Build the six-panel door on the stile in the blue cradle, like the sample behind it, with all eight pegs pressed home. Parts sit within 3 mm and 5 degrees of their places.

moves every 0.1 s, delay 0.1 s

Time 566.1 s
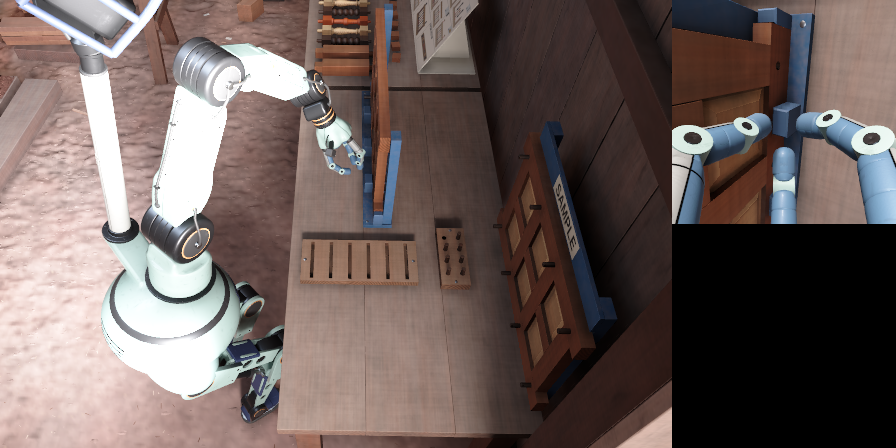C554 R509790508544588482425548546023t500481647i517509647m483510647e440680470

R507498445503508508500
R510498446502509507500
R514497446502510507500
R521497449502511507500
R529497453502512507500
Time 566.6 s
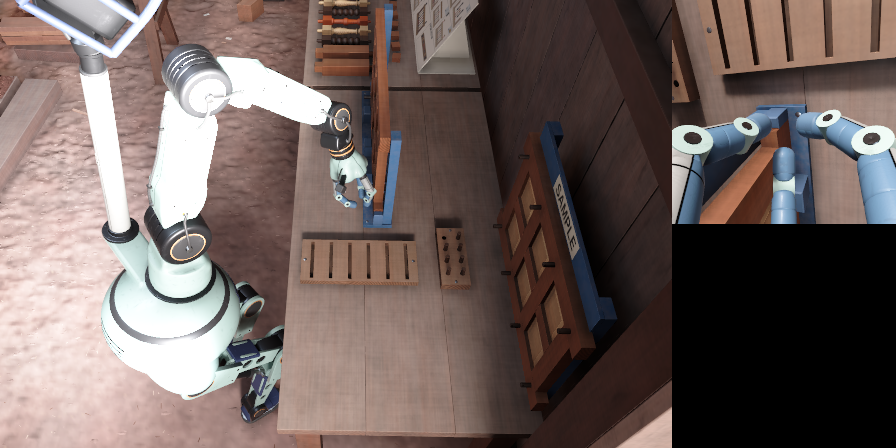C554 R515789478528594481428533561023t500481647i517509647m483510647e436676459

R537497460503512508500
R544496468505512508500
R550498478507511508500
R554500485508511507500
R556503492510510507500
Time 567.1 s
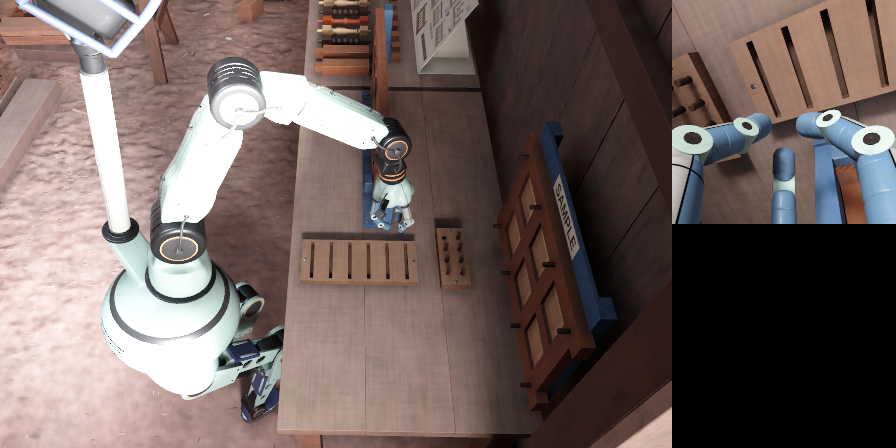C554 R537788461509599487439515578023t500481647i517509647m483510647e453682457

R555505497511508507500
R555511501513506507500
R551517504513505506500
R539524506511503504500
R524528506508501503500
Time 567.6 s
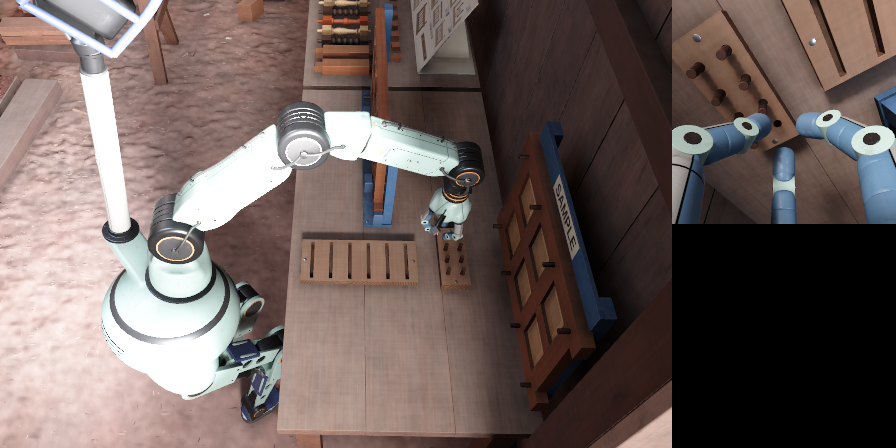C554 R565794461494599508450490586023t500481647i517509647m483510647e483704453

R511524504
R504518501
R500509500
hold
hold
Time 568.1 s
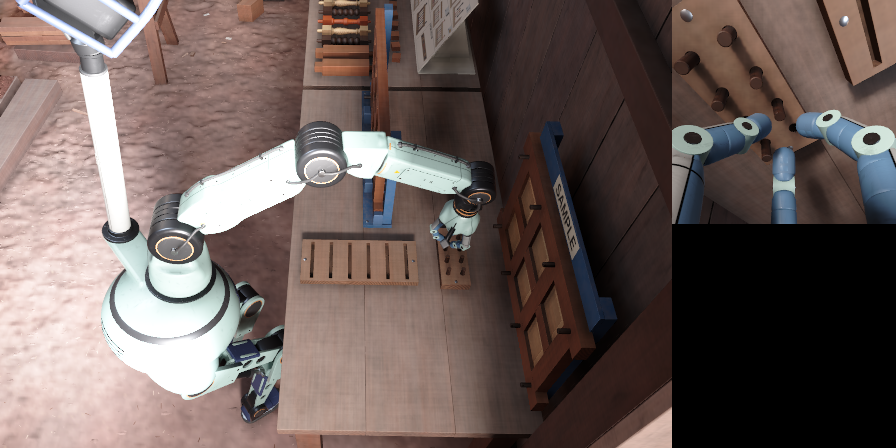C554 R569803463492599513450484585023t500481647i517509647m483510647e491716451

hold
R500505499500501500500
R499510499
R500514499
R500515499
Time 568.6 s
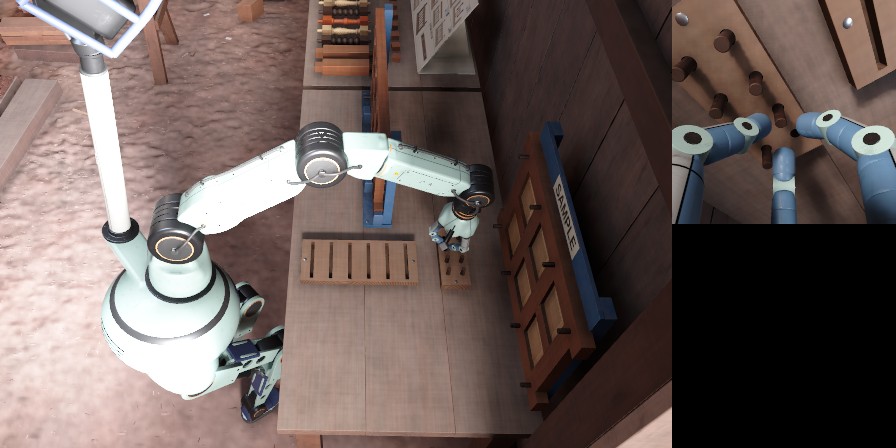C554 R569806462492599513451484586023t500481647i517509647m483510647e491716451

R500512500
R500507500
R500503500
R500501500
Rt500505500i495498500m505497500
